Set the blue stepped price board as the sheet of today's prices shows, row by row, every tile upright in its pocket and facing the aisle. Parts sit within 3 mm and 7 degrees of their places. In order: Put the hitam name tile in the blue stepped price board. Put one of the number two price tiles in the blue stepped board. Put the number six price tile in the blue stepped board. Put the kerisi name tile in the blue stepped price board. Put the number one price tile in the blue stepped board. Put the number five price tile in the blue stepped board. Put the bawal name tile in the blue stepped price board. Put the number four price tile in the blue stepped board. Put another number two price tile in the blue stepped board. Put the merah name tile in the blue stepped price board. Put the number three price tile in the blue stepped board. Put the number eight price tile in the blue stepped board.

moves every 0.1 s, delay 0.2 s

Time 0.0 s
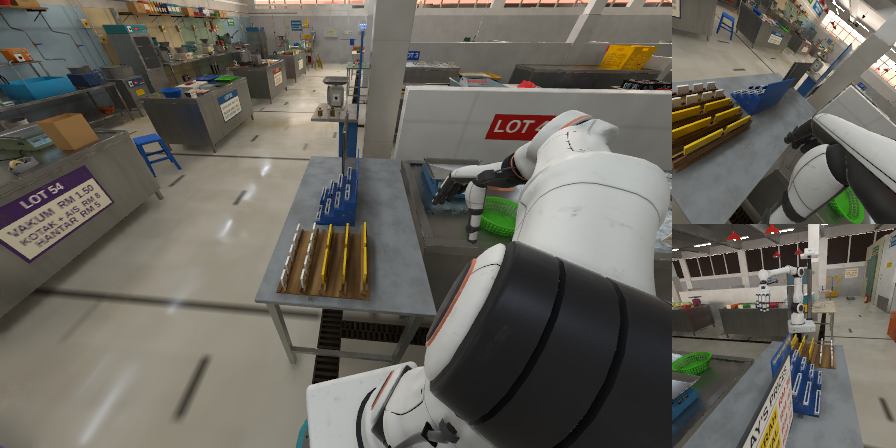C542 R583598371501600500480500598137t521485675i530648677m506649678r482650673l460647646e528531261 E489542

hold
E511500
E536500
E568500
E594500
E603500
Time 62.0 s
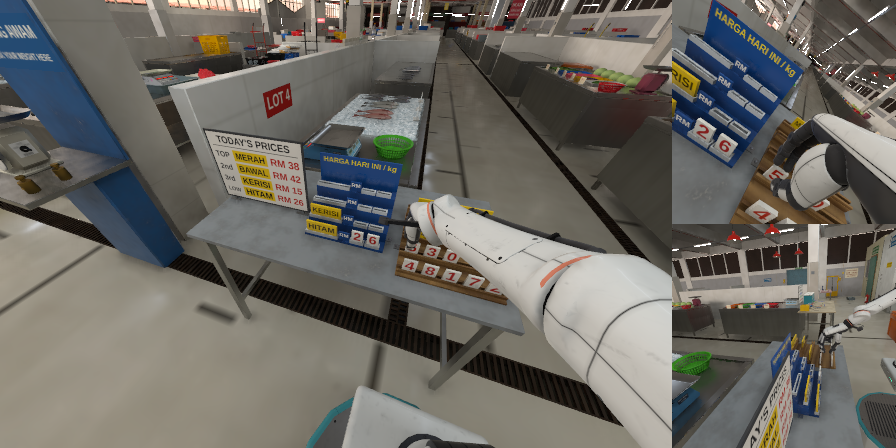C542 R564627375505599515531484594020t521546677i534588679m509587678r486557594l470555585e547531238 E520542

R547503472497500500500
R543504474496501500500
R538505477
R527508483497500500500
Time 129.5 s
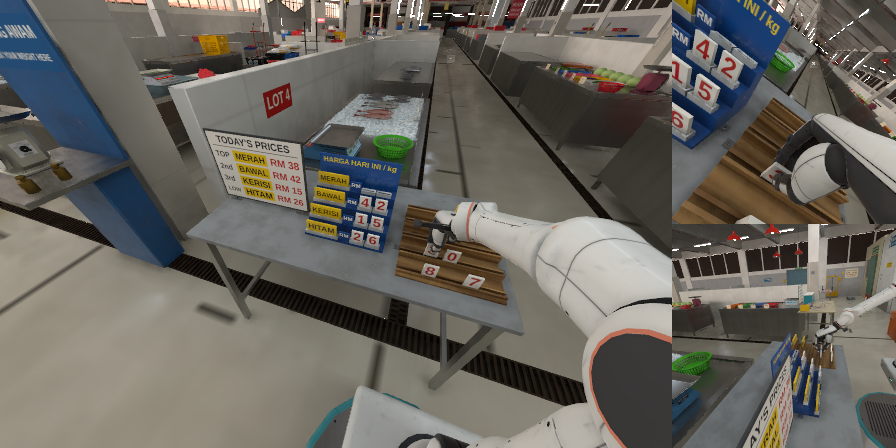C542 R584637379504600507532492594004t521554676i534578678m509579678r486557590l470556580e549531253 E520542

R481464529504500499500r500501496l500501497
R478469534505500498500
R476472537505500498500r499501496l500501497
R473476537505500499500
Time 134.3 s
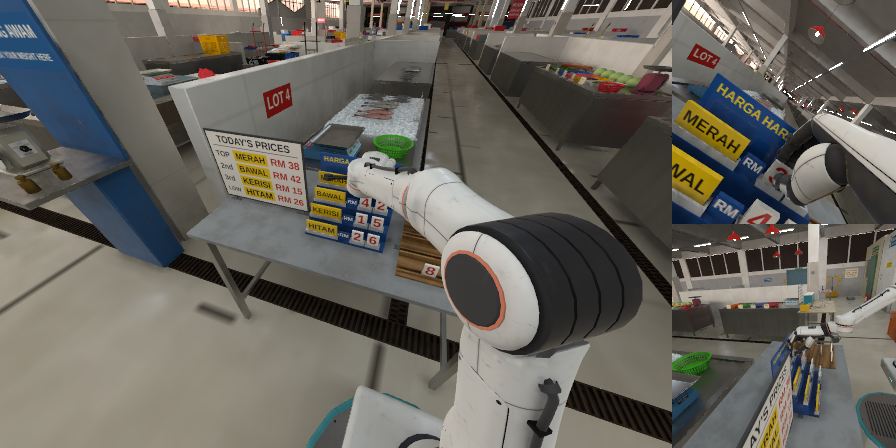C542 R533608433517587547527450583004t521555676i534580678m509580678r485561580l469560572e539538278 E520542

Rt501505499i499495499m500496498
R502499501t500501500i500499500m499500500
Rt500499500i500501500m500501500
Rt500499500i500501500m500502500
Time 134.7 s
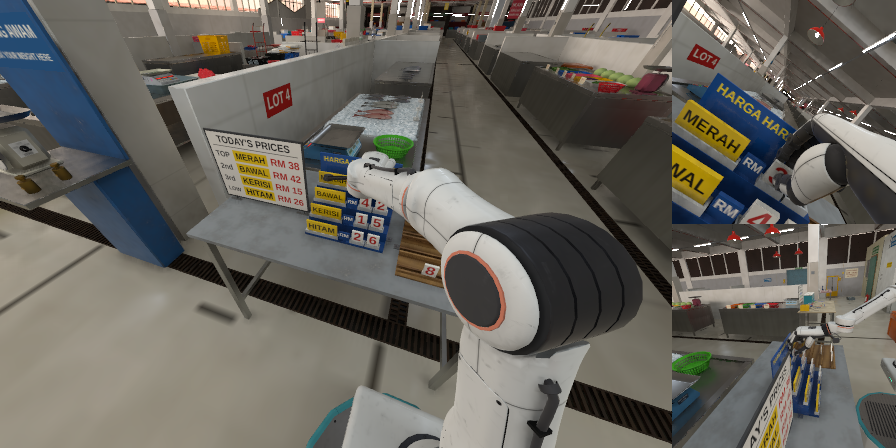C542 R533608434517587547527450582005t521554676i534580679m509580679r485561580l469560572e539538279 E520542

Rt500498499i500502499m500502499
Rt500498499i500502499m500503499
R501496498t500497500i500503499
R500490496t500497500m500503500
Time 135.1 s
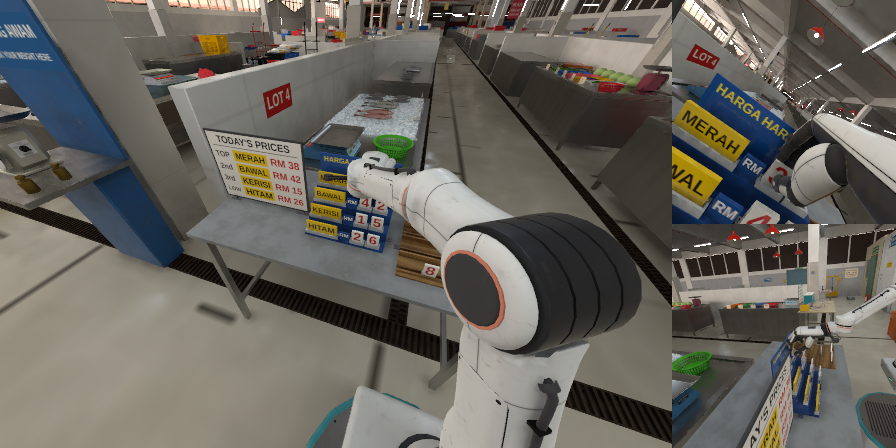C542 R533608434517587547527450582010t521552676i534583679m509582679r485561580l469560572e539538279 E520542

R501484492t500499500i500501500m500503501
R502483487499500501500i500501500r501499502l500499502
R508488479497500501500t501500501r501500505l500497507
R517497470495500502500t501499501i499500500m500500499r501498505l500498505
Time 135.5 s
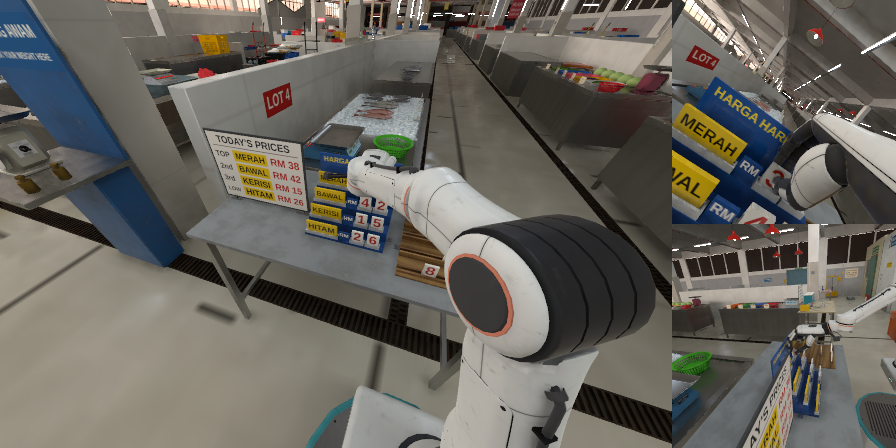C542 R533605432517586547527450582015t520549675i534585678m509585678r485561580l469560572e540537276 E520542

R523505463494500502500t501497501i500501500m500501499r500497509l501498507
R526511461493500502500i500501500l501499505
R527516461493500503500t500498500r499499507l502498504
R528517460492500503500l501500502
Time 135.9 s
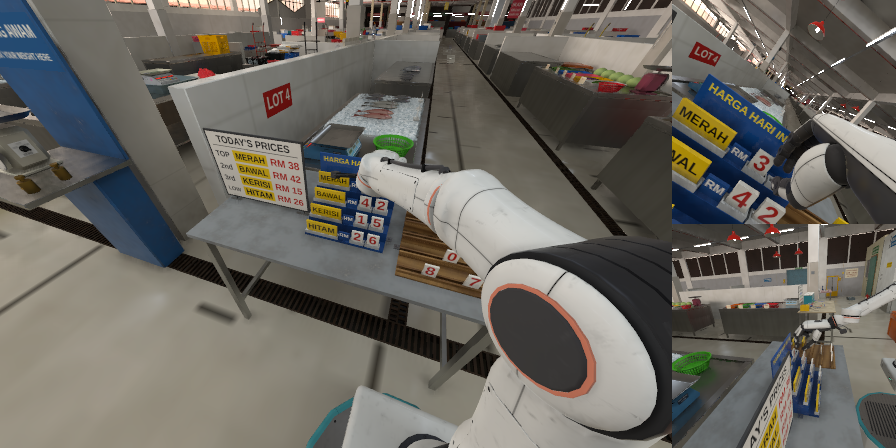C542 R539604420515589542528455585017t521548676i534586678m509586678r487558586l469557579e543533266 E520542

R528517460492500502500l501500502
R528517461492501502500r500500501
R528517461492501502500
R528517462492500502500
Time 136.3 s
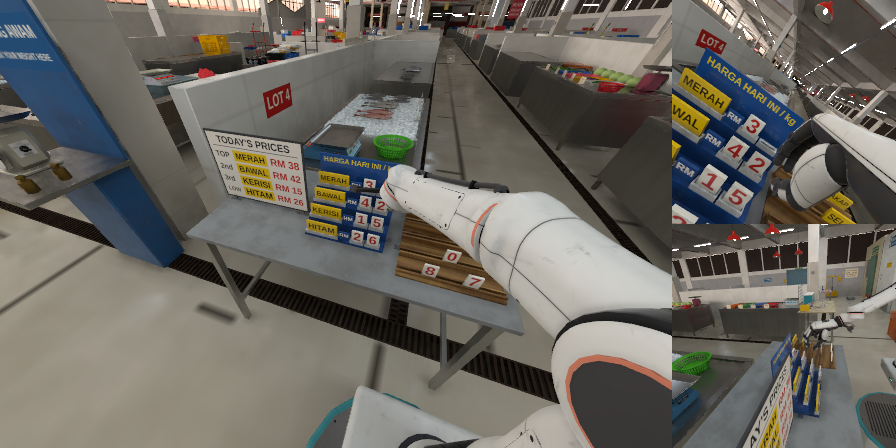C542 R551611403511594534529465589020t521546676i534587678m509587678r486557593l470556584e546531253 E520542

R529517461492500502500
R528517461492501503500
R528517460492501503500
R528517462492500502500
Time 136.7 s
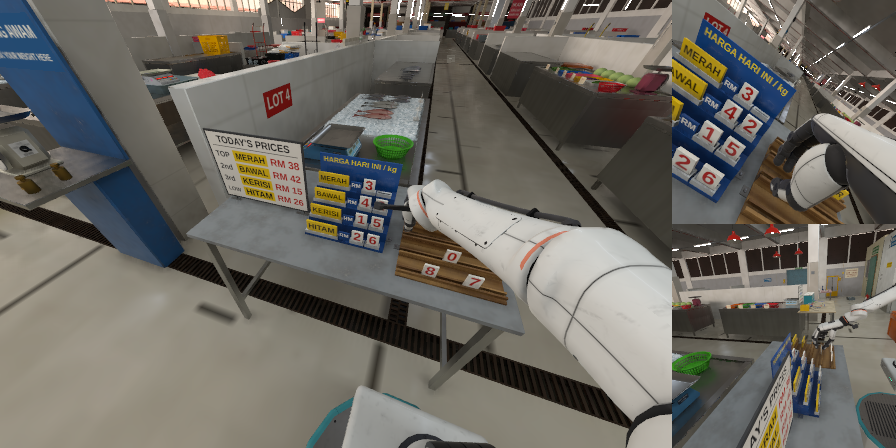C542 R562619386508597524530475592020t521546676i534587678m509587678r486557594l470556584e547530242 E520542

R526517465493500502500
R524517467493500502500
R518515475494500501500
R511514486
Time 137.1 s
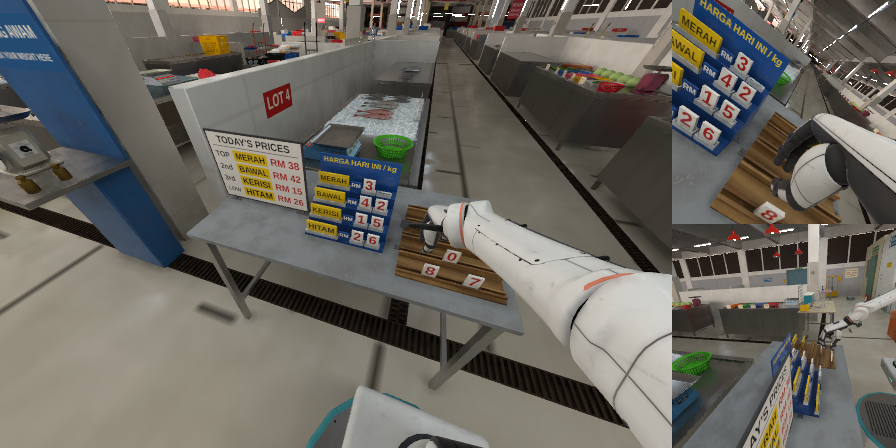C542 R573627369504599514531486594020t521546676i534587678m509587678r486557594l470556584e545531234 E520542

R506513493
R502510498
R501506499
hold
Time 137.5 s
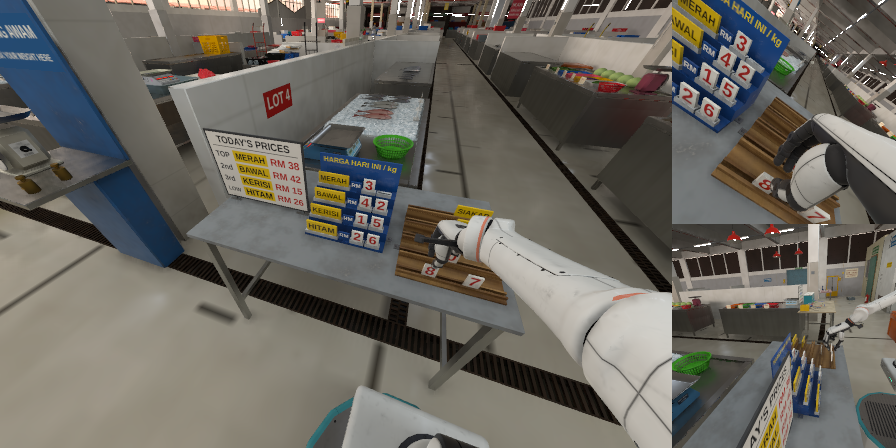C542 R578633362503600509531491595020t521546676i534587678m509587678r486557594l470556584e543531233 E520542

R500501500
hold
hold
R501499499
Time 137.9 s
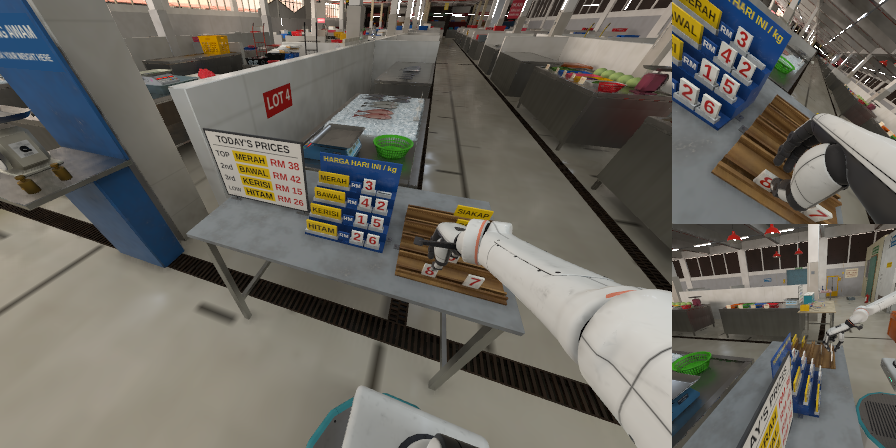C542 R578635362503600509531491595020t521546676i534587678m509587678r486557594l470556584e544531234 E520542

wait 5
R500500500
hold
R500500500
R500500500
hold
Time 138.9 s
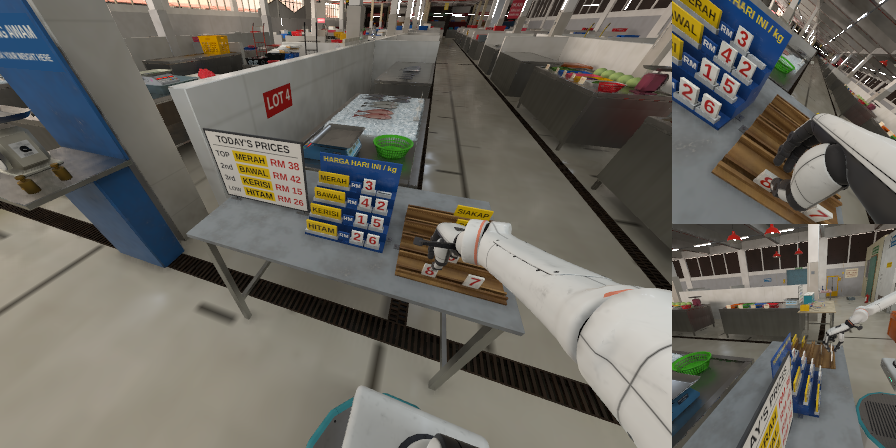C542 R578635362503600509531491595020t521546676i534587678m509587678r486557594l470556584e544531234 E520542

hold
R500504499499501500500
R500509499
R499515500
R499517499t500502500i500498500m500498500
R500514499t500504500i500495500m500496500
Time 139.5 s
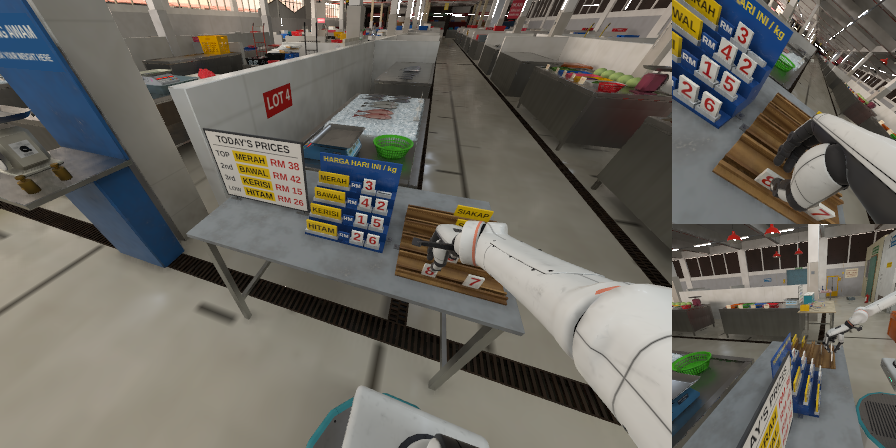C542 R578637362503600507532492594020t521546676i534587678m509587678r486557594l470556584e544531235 E520542

R501509499500500500500t500504500m500496500
R501504499t500504500i500495500m500495500
R500501500t500504500i500495500m500495500
Rt500504500i500495500m500495500
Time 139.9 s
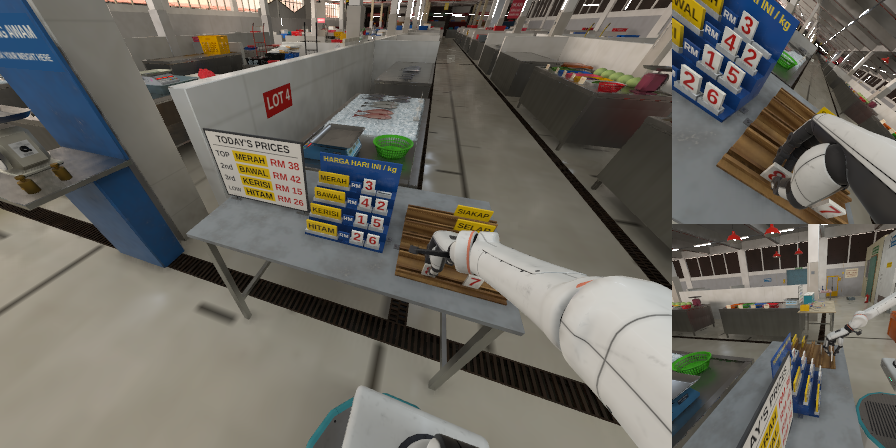C542 R578644362503600507532492594013t522549676i534583678m509584678r486557594l470556584e545531238 E520542

Rt500504500i500495500m500495500
R501498499t500501499i499499499m500499499
R501497499t500506498i499497499m500498499r500500498l500500499
R500492500t501512496i499496498m500497498r500500496l500500496
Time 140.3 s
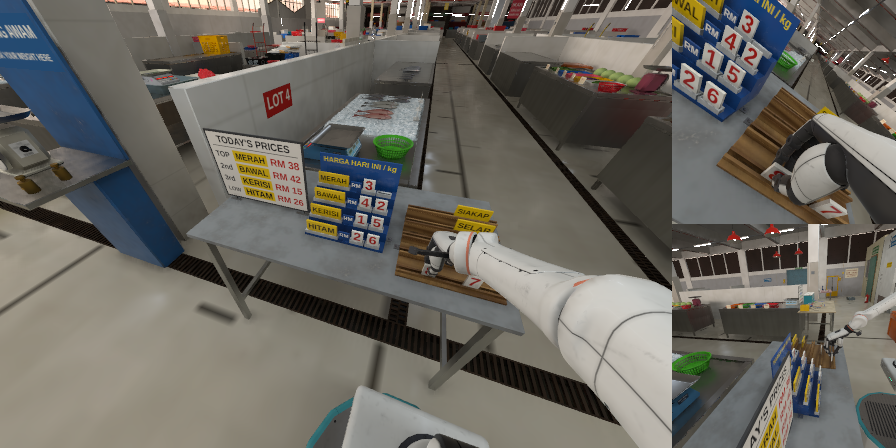C542 R578644362503600507532492594005t522552677i534578679m509579678r486557594l470556584e545531239 E520542

R499484501t501513496i499495498m500495498r500500496l501500496
R497472504i499494498m499494497r500500496l501501496
R494463510501500499500r500500496l501501496
R487461520503500499500r500501496
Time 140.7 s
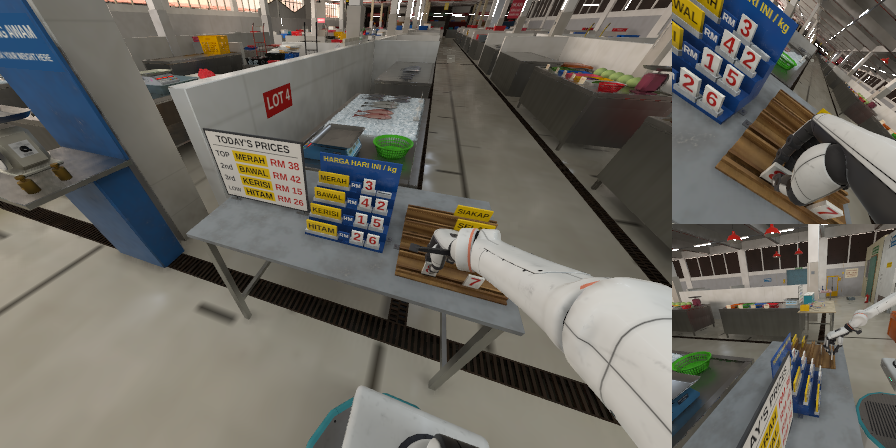C542 R578640362503600507532492594004t521553676i534578678m509579678r486557590l470556581e545531237 E520542

R481465529504500499500r500501496l500501497
R478470535505500498500r500501496l500501497
R476473538505500498500
R475476538506499498500r499501496l500501497
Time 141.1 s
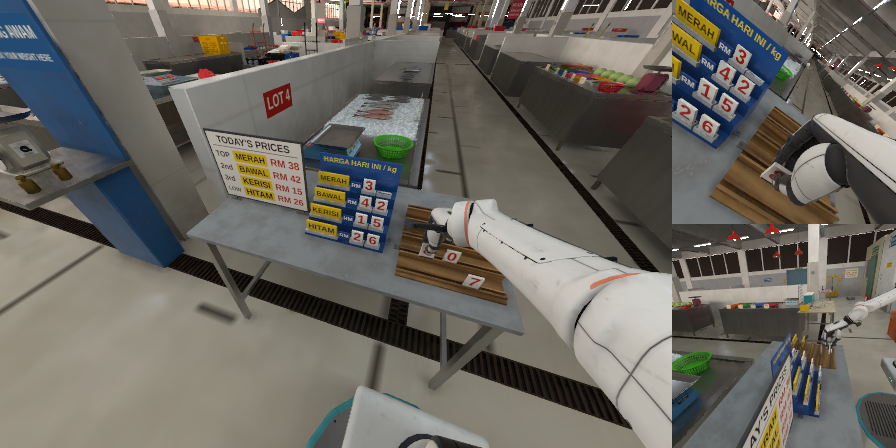C542 R573625370505599511532488594004t521553676i534578678m508578678r486558585l470557577e545531235 E520542

R475476539506499498500
R475477538506500499500
R475477539507500499500i498494498r500502499l500501499
R475476539507500498500
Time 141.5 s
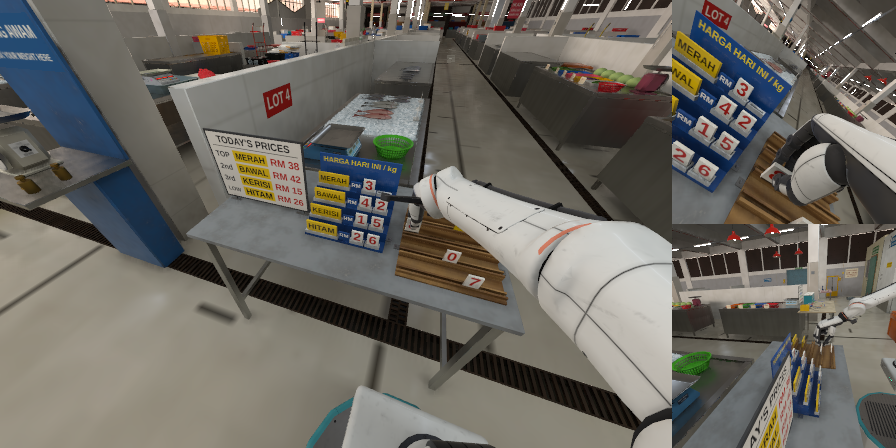C542 R563614388509598518531480593004t521553676i534578678m508578678r486559581l469559573e547530244 E520542

R475476539507500498500
R477480540507500498500
R481485541506499499500
R488495537505499499500
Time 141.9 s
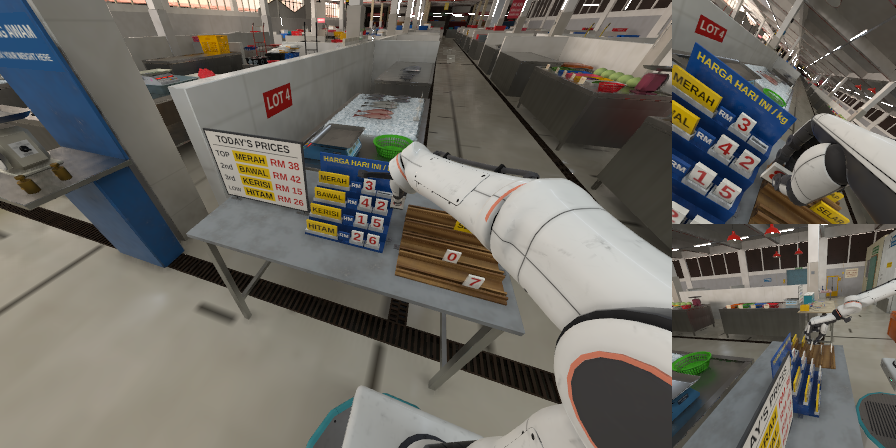C542 R552604405511596526531471591004t521553676i533578678m508578677r486560580l469560572e546531256 E520542

R495502530504500499500
R500506520503500500500
R503506511
R504504504
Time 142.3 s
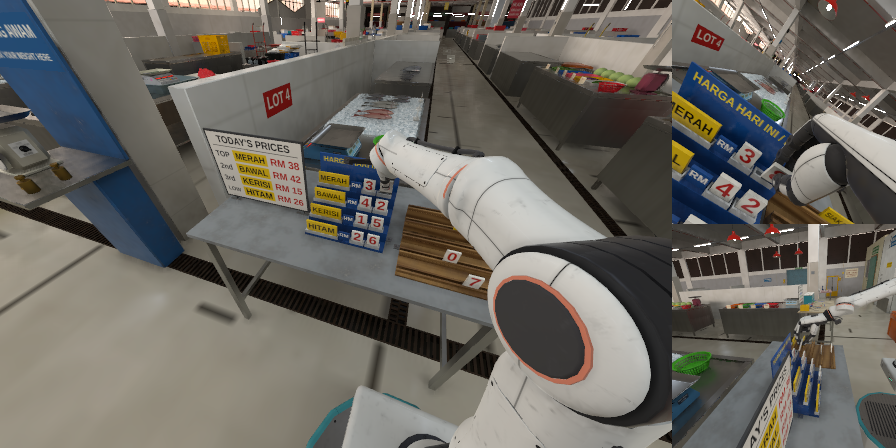C542 R546601422513594532531466589004t521553676i533578678m508578677r486560580l469560572e544534269 E520542

R503502501
hold
R501499499501500500500
hold
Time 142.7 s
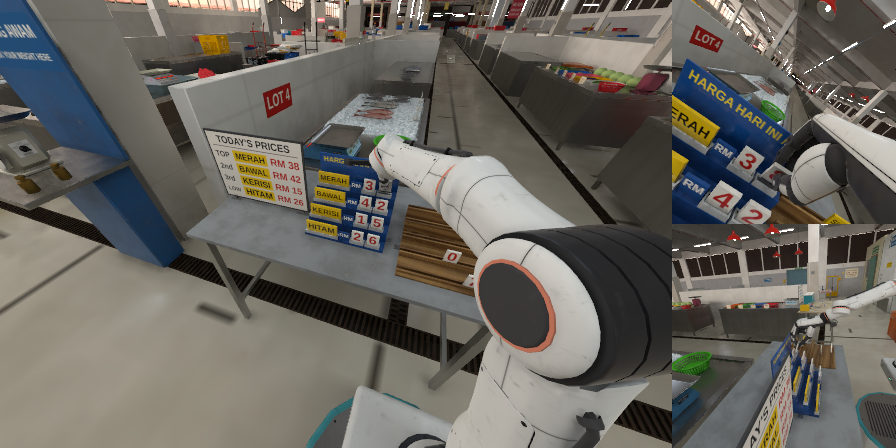C542 R547603426513594533530465588004t521553676i533578678m508578677r486560580l469560572e544535273 E520542

hold
hold
hold
hold
R501498498
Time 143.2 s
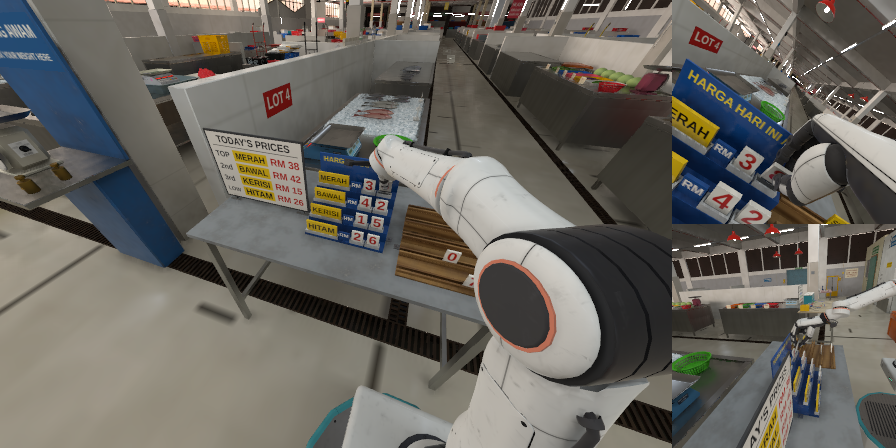C542 R547603426513593534530464588004t521553676i533578678m508578677r486560580l469560572e544535273 E520542

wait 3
R501500498
R501502497501499501500
R501503497501499502500
R501503498
R500504499
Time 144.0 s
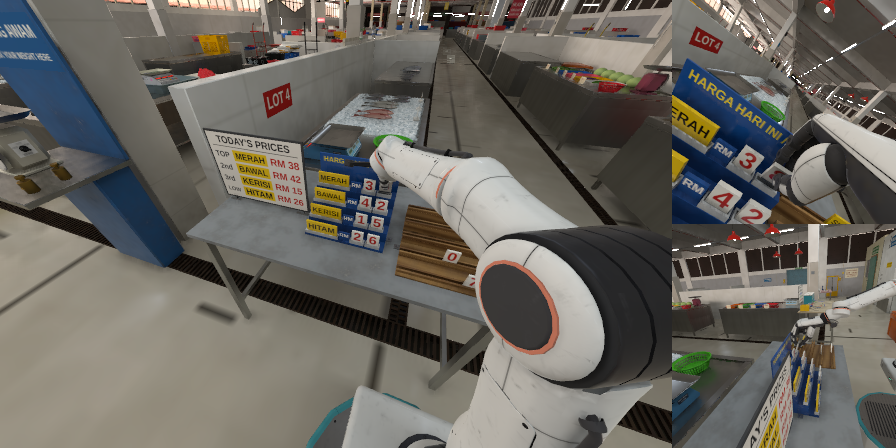C542 R547604425513593534530464588004t521553676i533578678m508578677r486560580l469560572e544535272 E520542

R500505499
R501504499501500500500
R502503500503500499500
R502502501504500499500
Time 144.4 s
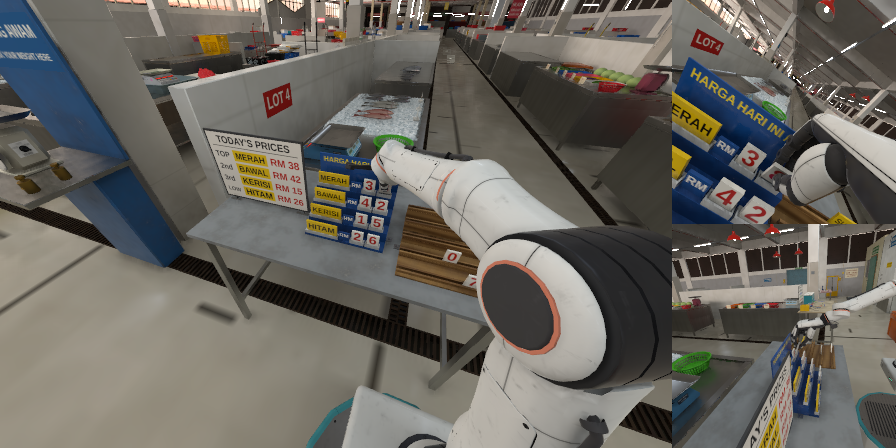C542 R547606425511593534530464588004t521553676i533578678m508578677r486560580l469560572e544535272 E520542

R501501501505500498500
R502501502505500498500
R502502502505500498500
R502504502505500499500
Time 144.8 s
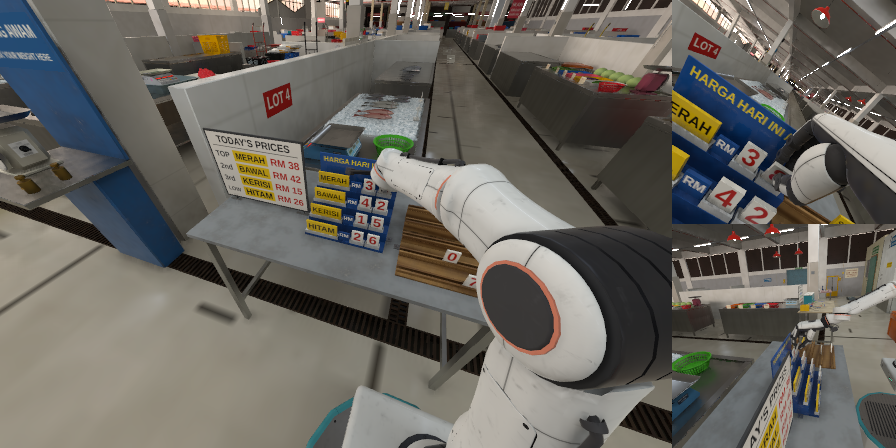C542 R547607427513591539529459586004t521553676i533578678m508578677r486560580l469560572e544535272 E520542

R501504502505500499500
R501502502504500499500
R501500501
hold
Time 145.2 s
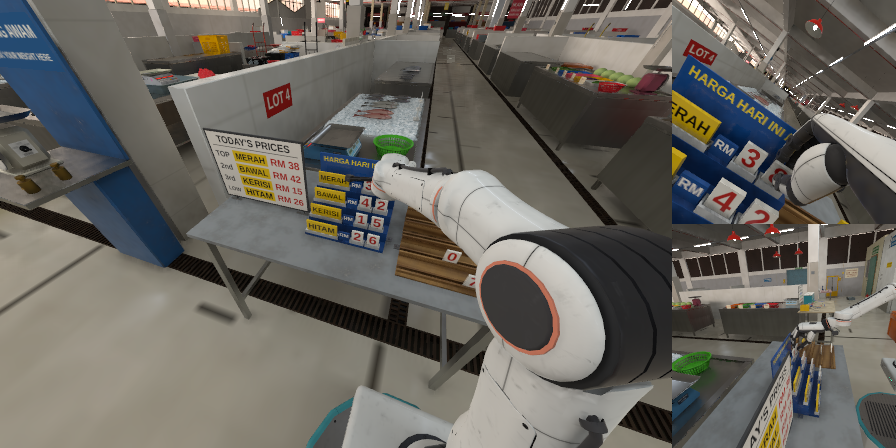C542 R548608428515588545529452583004t521554676i534579679m508579678r486560580l469560572e544535272 E520542

hold
Rt500505499i499496499m500496499
R501499501t499500500i500499500m500499500
Rt500499500i500501500m500501500
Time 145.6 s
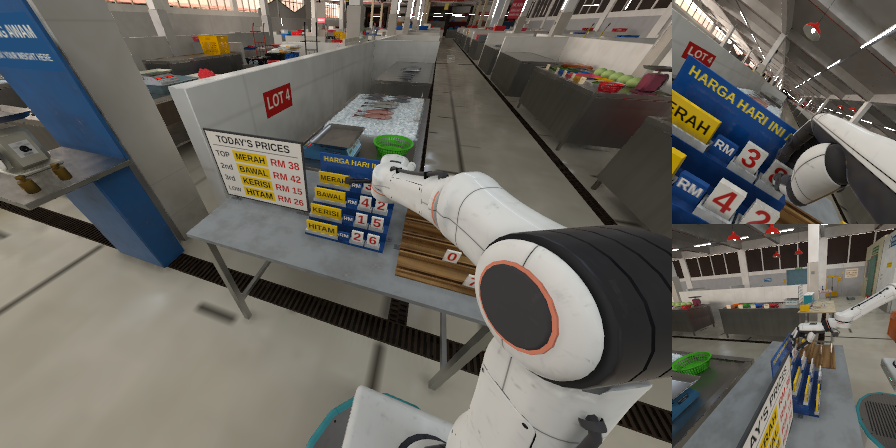C542 R548608428515587547528451582004t521554676i534579679m508579678r486560580l469560572e544535272 E520542

R501499500t500498499i500501499m500502499
Rt500498499i500502499m500502499
R501498499t500498500i500503500m500503500
R500492498t500497500i500503500m500503500
